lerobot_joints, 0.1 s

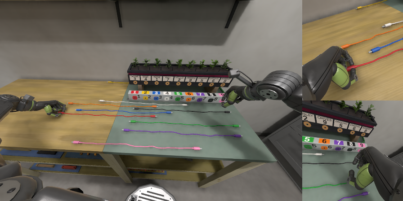R joints 97 63 -87 112 66 -72 77, 523 -254 159, 7 25 -97, 94 -33 -1, 8, tips 17 30 106, 18 64 107, 6 44 74, -10 40 66, -22 39 60. L joints 56 76 -69 32 137 -69 -41, 407 660 -1, -2 -45 -90, -99 -14 9, 2, tips 17 -34 107, 20 -57 109, 6 -45 63, -11 -43 56, -22 -41 51. Torso joints 390. Base. Camera 104 18 505, 72 14 -68, 20 -98 0
{"right_j1.pos": 96.7, "right_j2.pos": 62.9, "right_j3.pos": -87.1, "right_j4.pos": 112.4, "right_j5.pos": 65.9, "right_j6.pos": -72.1, "right_j7.pos": 77.3, "right_grip.pos": 9, "right_thumb_x.pos": 17.4, "right_thumb_y.pos": 30.4, "right_thumb_z.pos": 106.5, "right_index_x.pos": 17.6, "right_index_y.pos": 63.9, "right_index_z.pos": 107.5, "right_middle_x.pos": 6.1, "right_middle_y.pos": 43.8, "right_middle_z.pos": 74.5, "right_ring_x.pos": -10.0, "right_ring_y.pos": 40.2, "right_ring_z.pos": 66.3, "right_little_x.pos": -21.7, "right_little_y.pos": 39.3, "right_little_z.pos": 59.6, "left_j1.pos": 56.3, "left_j2.pos": 76.3, "left_j3.pos": -69.4, "left_j4.pos": 31.8, "left_j5.pos": 137.1, "left_j6.pos": -68.5, "left_j7.pos": -41.3, "left_grip.pos": 2, "left_thumb_x.pos": 17.2, "left_thumb_y.pos": -34.2, "left_thumb_z.pos": 106.5, "left_index_x.pos": 19.5, "left_index_y.pos": -57.3, "left_index_z.pos": 108.5, "left_middle_x.pos": 6.4, "left_middle_y.pos": -45.2, "left_middle_z.pos": 62.6, "left_ring_x.pos": -10.5, "left_ring_y.pos": -42.9, "left_ring_z.pos": 55.9, "left_little_x.pos": -21.9, "left_little_y.pos": -41.4, "left_little_z.pos": 51.3, "t1.pos": 389.7, "forward.pos": 0.0, "left.pos": 0.0, "turn_left.pos": 0.0}

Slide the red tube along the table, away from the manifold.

{"right_j1.pos": 96.7, "right_j2.pos": 62.7, "right_j3.pos": -87.1, "right_j4.pos": 112.3, "right_j5.pos": 65.9, "right_j6.pos": -72.2, "right_j7.pos": 77.4, "right_grip.pos": 9, "right_thumb_x.pos": 17.3, "right_thumb_y.pos": 29.4, "right_thumb_z.pos": 106.7, "right_index_x.pos": 17.2, "right_index_y.pos": 64.0, "right_index_z.pos": 107.5, "right_middle_x.pos": 6.0, "right_middle_y.pos": 43.9, "right_middle_z.pos": 74.6, "right_ring_x.pos": -10.0, "right_ring_y.pos": 41.0, "right_ring_z.pos": 66.3, "right_little_x.pos": -21.5, "right_little_y.pos": 39.3, "right_little_z.pos": 59.7, "left_j1.pos": 56.1, "left_j2.pos": 76.2, "left_j3.pos": -69.4, "left_j4.pos": 31.7, "left_j5.pos": 137.0, "left_j6.pos": -68.3, "left_j7.pos": -41.3, "left_grip.pos": 0, "left_thumb_x.pos": 18.2, "left_thumb_y.pos": -44.7, "left_thumb_z.pos": 101.0, "left_index_x.pos": 20.5, "left_index_y.pos": -47.3, "left_index_z.pos": 102.0, "left_middle_x.pos": 6.4, "left_middle_y.pos": -45.1, "left_middle_z.pos": 62.2, "left_ring_x.pos": -10.8, "left_ring_y.pos": -43.2, "left_ring_z.pos": 55.5, "left_little_x.pos": -21.5, "left_little_y.pos": -41.4, "left_little_z.pos": 51.3, "t1.pos": 389.6, "forward.pos": 0.1, "left.pos": -0.1, "turn_left.pos": 0.0}
